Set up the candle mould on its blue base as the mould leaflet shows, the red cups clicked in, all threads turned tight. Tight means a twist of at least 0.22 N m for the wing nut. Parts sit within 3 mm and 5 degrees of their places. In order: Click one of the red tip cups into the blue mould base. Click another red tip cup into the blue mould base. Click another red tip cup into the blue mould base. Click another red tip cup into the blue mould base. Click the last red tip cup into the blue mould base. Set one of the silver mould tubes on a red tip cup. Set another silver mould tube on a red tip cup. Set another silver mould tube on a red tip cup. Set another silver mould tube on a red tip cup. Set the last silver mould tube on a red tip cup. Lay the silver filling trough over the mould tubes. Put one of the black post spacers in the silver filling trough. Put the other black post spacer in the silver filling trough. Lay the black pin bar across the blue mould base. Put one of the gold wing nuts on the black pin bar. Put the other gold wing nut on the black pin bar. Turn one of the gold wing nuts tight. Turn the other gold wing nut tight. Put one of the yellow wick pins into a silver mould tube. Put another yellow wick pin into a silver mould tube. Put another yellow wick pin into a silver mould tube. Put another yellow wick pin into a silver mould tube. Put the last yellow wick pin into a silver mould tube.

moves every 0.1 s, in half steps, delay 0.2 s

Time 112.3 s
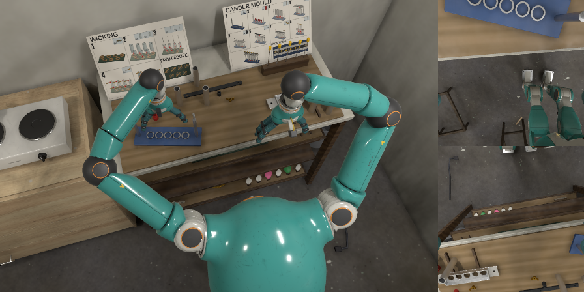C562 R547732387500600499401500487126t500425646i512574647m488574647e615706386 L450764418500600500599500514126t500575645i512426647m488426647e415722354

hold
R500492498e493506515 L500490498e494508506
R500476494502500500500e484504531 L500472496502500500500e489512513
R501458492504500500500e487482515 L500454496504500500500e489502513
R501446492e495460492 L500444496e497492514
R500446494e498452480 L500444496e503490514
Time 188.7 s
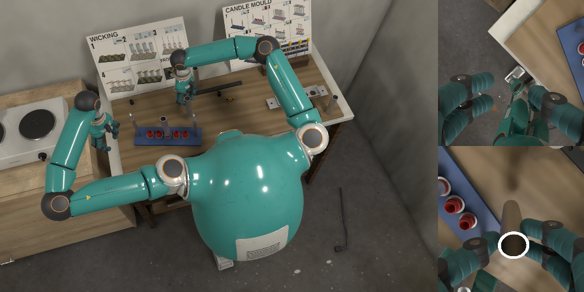C562 R465791460500600500552500585017t500483645i512516647m488517647e538717456 L403768402500600499552501585031t500524645i512477647m488476646e390727331

R471490466
R487496485
R494498494
hold
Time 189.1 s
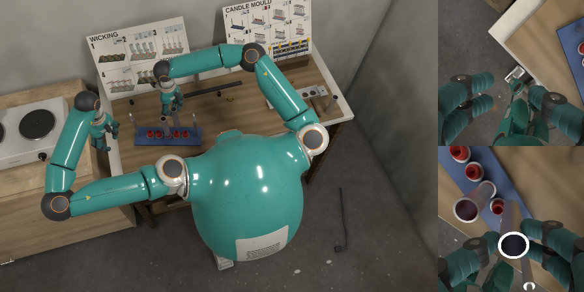C562 R453788446500600500553500585017t500483645i512516647m488517647e527716448 L403768402500600499552501585031t500524645i512477647m488476646e390728331

R500500500
hold
hold
R499508486
R498516472502500498500
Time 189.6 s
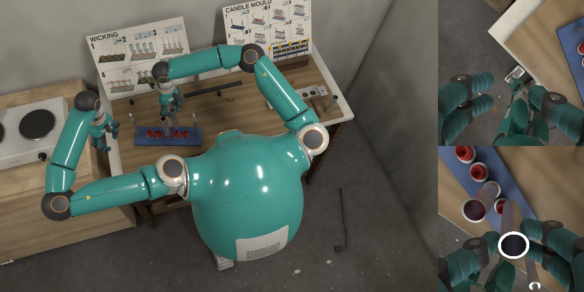C562 R453787446500600500553500585017t500483645i512516647m488517647e527716447 L403768402500600499552501585031t500524645i512477647m488476646e390728331

R498518474
R499516484
R498516494
R500514498
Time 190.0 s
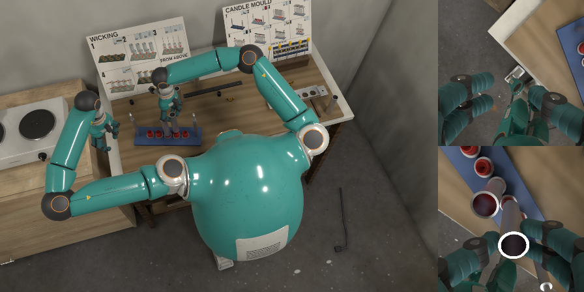C562 R453790441501600501552499585017t500483645i512516647m488517647e525716446 L403768402500600499552501585031t500524645i512477647m488476646e390728331

R500514500
R500514500
R500514500
R500512500
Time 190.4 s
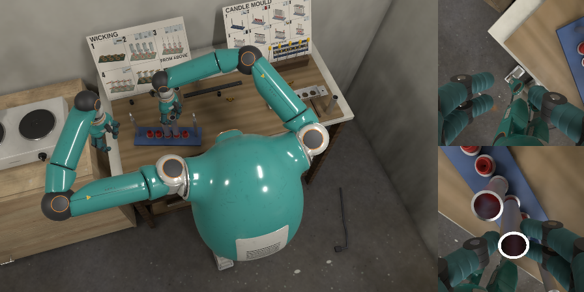C562 R453793441501600501553499585017t500483645i512516647m488517647e525718447 L403768402500600499552501585031t500524645i512477647m488476646e390728331

hold
hold
Rt500510496i500493497m500492497
Rt500503499i500497499m500497499
Rt500499500i500501500m500501500
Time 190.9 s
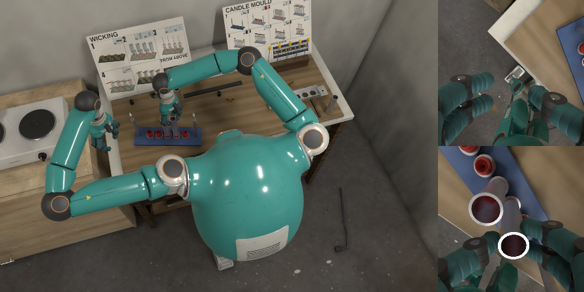C562 R452795441501600501553499585017t500482645i512516646m488517646e524719447 L403768402500600499552501585031t500524645i512477647m488476646e390727331

Rt500498500i500502500m500502500
R500504500t500497500i500504500m500503500
Rt500496500i500504500m500504500
Rt500493500i500507500m500507500
Rm500505500
hold
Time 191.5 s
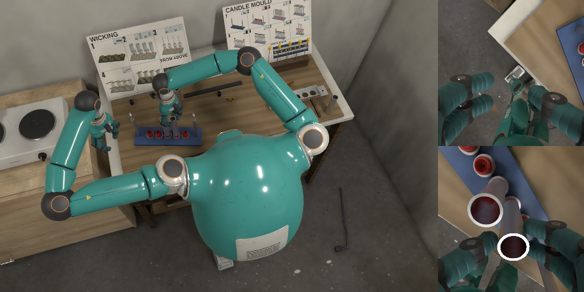C562 R452796441501600501553499585024t500479646i512520646m488520647e524719447 L403768402500600499552501585031t500524645i512477647m488476646e390728331

Rt500499500
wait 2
R500498500
R500482500
R504460500
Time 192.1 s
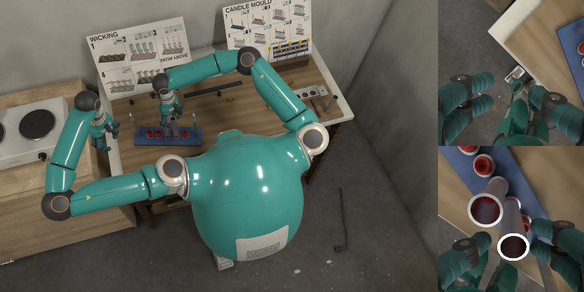C562 R452796441501600501552499585035t500473646i512525647m488525647e524719447 L403768402500600499552501585031t500524645i512477647m488476646e390728331

R520428504e527454494
R542404507
R577408512
R607434516
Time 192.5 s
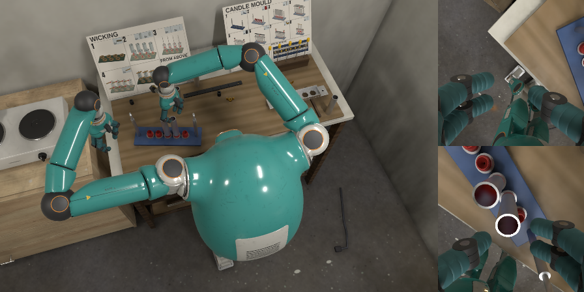C562 R455784441500600501553499585035t500473646i512525647m488525647e527714446 L403768402500600499552501585031t500524645i512477647m488476646e390728331

R625464522e618460531
R631488522e626472528
R633498520e627486524
R633502520e631494516
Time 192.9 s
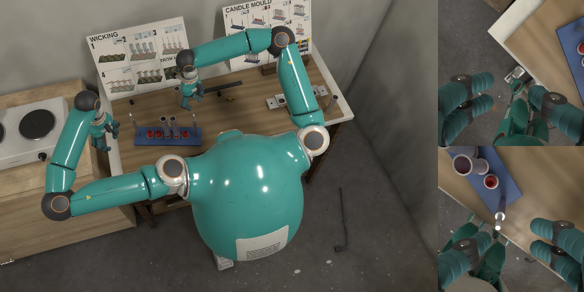C562 R482772446500600501553499585035t500473646i512525647m488525647e556701453 L403768402500600499552501585031t500524645i512477647m488476646e390727331

R635504522e632504508
R635502522e635508496
R633502520e633514486
R633504520e634524476
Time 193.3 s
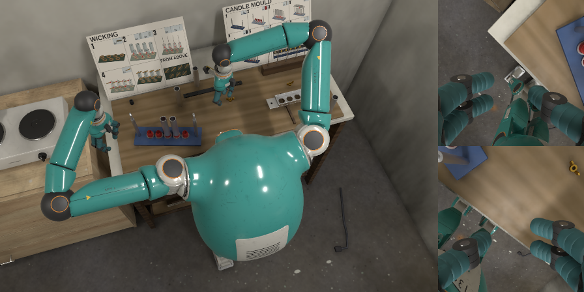C562 R507771450500600501553499585035t500473646i512525647m488525647e577700455 L403768402500600499552501585031t500524645i512477647m488476646e390727331

R633502522e633528462
R633500522
R633502520
R633500520
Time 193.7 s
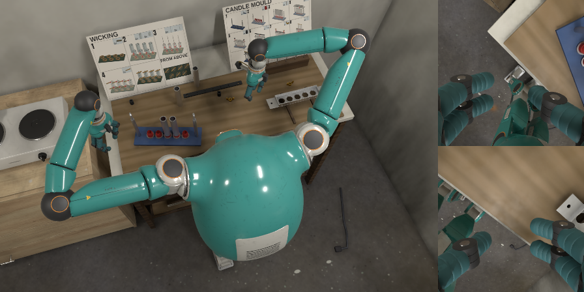C562 R536772454500600501553499585035t500473646i512525647m488525647e607705450 L403768402500600499552501585031t500524645i512477647m488476646e390727331

R633500522
R631500522
R631500520
R633500522498502500500
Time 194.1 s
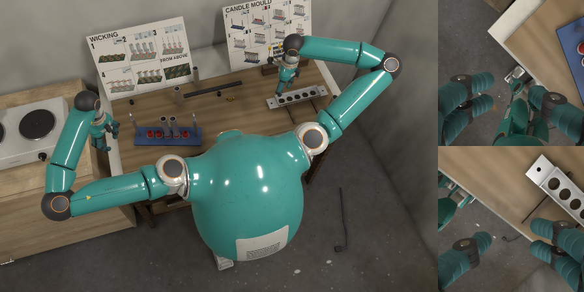C562 R565772459500600501553500585035t500473646i512525647m488525647e633716435 L403768402500600499552501585031t500524645i512477647m488476646e390727331

R633502522
R633508522500500498500
R629528522e529542432
R623550522e523538440
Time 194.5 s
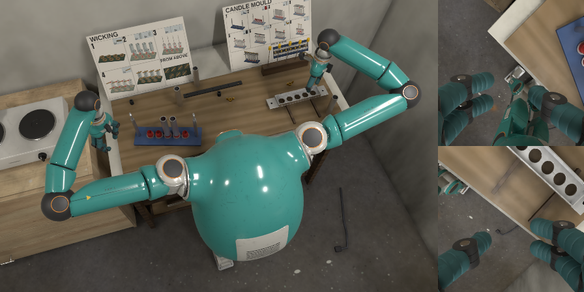C562 R594772463499600500553501585035t500473646i512525647m488525647e647727416 L403768402500600499552501585031t500524645i512477647m488476646e390727331

R603572520e514528453
R583584514500500498500e509516465
R549570510e503510482
R520542506
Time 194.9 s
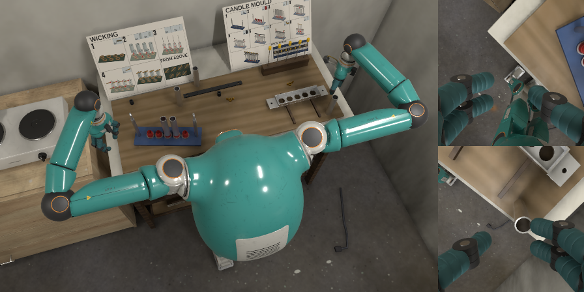C562 R618785467499600499553501585035t500473646i512525647m488525647e652734402 L403768402500600499552501585031t500524645i512477647m488476646e390728331

R506524500
hold
hold
hold
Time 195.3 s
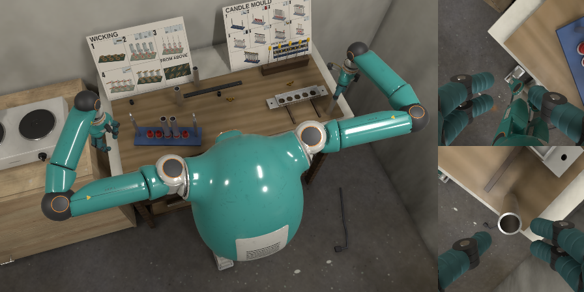C562 R623793468500600500553500585035t500473646i512525647m488525647e653736400 L403768402500600499552501585031t500524645i512477647m488476646e390728331

R496510502
R492522501
R494530500
R496532500
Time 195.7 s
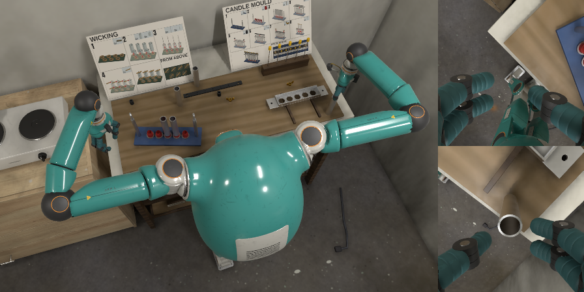C562 R622795468500600500553500585035t500473646i512525647m488525647e653735400 L403768402500600499552501585031t500524645i512477647m488476646e390728331

R498530500
R500524500
R500514500
hold
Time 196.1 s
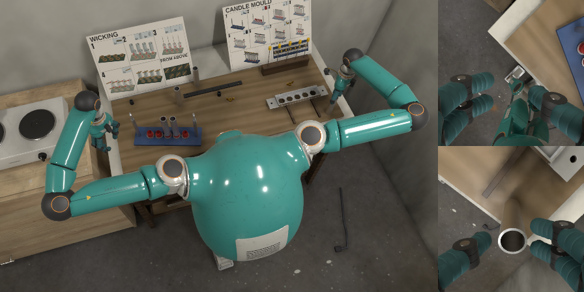C562 R621801468500600500553500585035t500473646i512525647m488525647e653735400 L403768402500600499552501585031t500524645i512477647m488476646e390728331

hold
R500500500
Rt500505500i500496500m500496500
Ri500495500m500495500
Rt500505500m500495500
Rt500505500i500495500m500495500
Rt500505500i500495500m500495500
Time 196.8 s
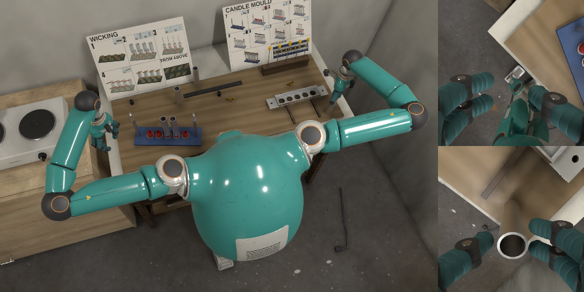C562 R621802468500600500553500585029t500477646i512523647m488523647e653735401 L403768402500600499552501585031t500524645i512477647m488476646e390728331

Rt500505500i500495500m500495500
Rt500501500i500495500m500498500
Rt500503499i500499499m500498499
Rt500508497i500496498m500494498
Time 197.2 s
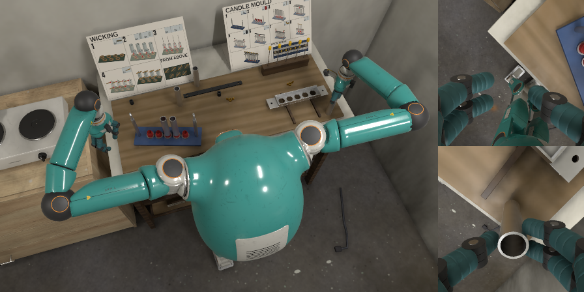C562 R621802468500600500553500585020t500481646i512518647m488518647e653735401 L403768402500600499552501585031t500524645i512477647m488476646e390728331

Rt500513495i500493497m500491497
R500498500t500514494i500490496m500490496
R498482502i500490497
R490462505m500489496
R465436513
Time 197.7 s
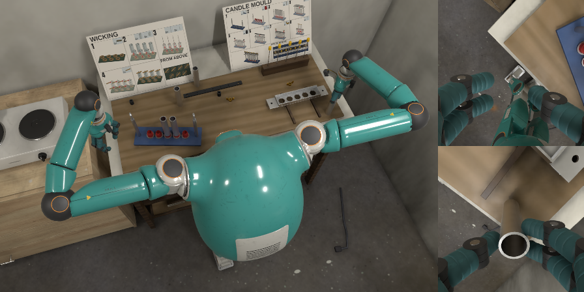C562 R621802468500600500553500585018t500483645i512517646m488518647e653735401 L403768402500600499552501585031t500524645i512477647m488476646e390728331

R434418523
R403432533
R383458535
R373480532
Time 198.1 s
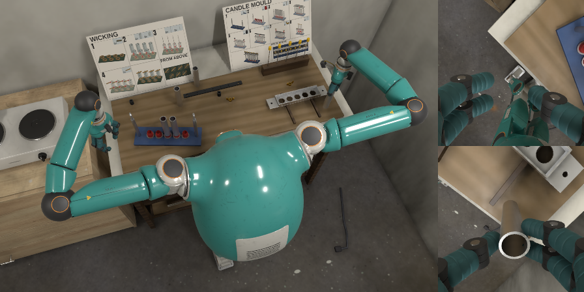C562 R614790471500600500553500585017t500483645i512517646m488517646e651733406 L403768402499600499552501585031t500524645i512477647m488476646e390728331

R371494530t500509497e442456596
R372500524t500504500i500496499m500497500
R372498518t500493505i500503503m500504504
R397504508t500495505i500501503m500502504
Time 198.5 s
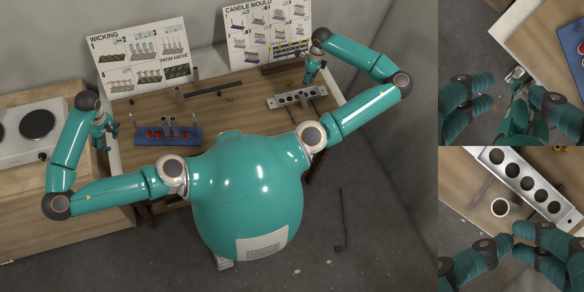C562 R587784478500600499553500585000t500494640i512509644m488507643e642724427 L403768402499600499552501585031t500524645i512477647m488476646e390728331

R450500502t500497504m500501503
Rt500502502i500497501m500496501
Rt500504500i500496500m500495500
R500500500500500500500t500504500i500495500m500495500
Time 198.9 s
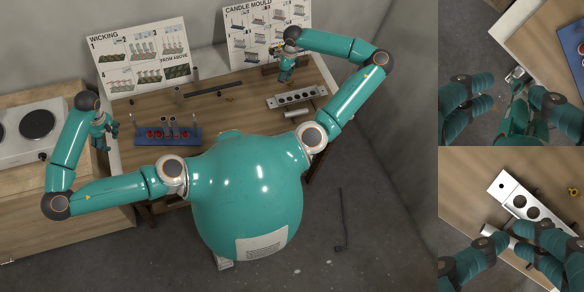C562 R566784480501600500553500585002t500490645i512510646m488510647e629718441 L402768402500600499552501585031t500524645i512477647m488476646e390727331

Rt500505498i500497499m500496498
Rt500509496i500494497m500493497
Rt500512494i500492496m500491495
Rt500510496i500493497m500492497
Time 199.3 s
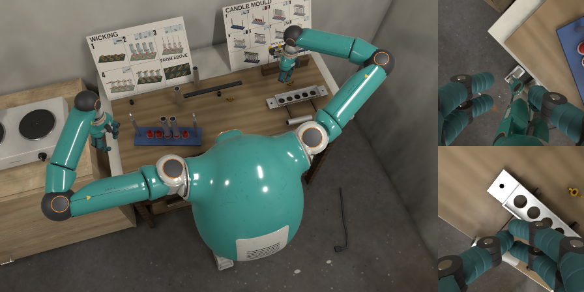C562 R566784480501600500553500585000t500494646i512506647m488505647e629718441 L403768402500600499552501585031t500524645i512477647m488476646e390727331

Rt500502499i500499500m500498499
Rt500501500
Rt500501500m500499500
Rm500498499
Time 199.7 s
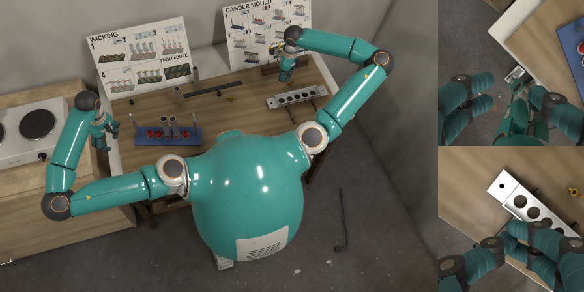C562 R567784480500600500553500585000t500497645i512504646m488504646e630718441 L403768402500600499552501585031t500524645i512477647m488476646e390727331

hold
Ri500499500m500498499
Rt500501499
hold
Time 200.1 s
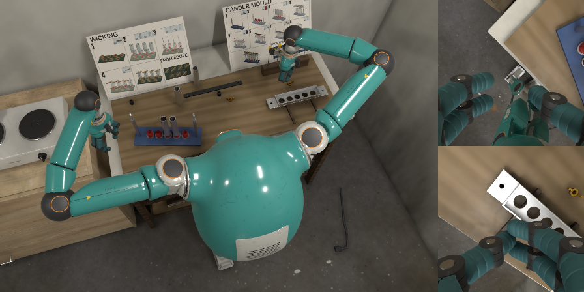C562 R567784480500600500553500585000t500496645i512505646m488504646e630718441 L403768402500600499552501585031t500524645i512477647m488476646e390727331

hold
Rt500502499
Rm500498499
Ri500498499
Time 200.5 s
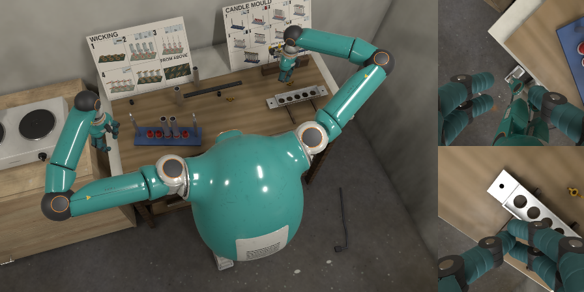C562 R567784480500600500553500585000t500496645i512505646m488504646e630718441 L403768402500600499552501585031t500524645i512477647m488476646e390727331

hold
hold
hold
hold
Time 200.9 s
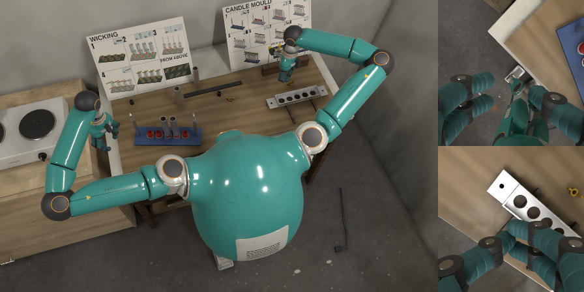C562 R567784480500600500553500585000t500496645i512505646m488504646e630718441 L403768402500600499552501585031t500524645i512477647m488476646e390727331

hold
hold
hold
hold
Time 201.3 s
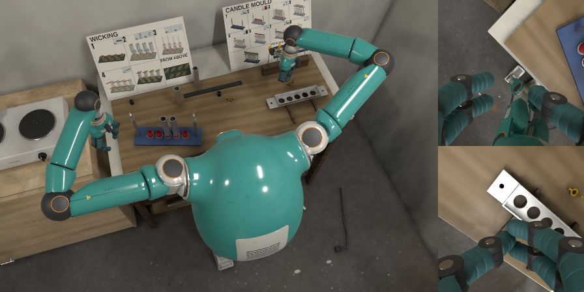C562 R567784480500600500553500585000t500496645i512505646m488504646e630718441 L403768402500600499552501585031t500524645i512477647m488476646e390727331

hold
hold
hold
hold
